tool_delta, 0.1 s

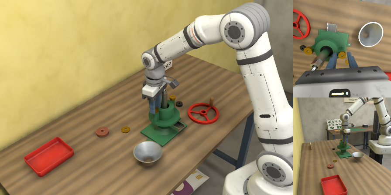R 11 730 897, 1 100 -1, -51 -1 -86, 33. Base. Camera 1709, -2 60 80, 100 3 0

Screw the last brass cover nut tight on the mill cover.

R500500500500500496506 B500500500
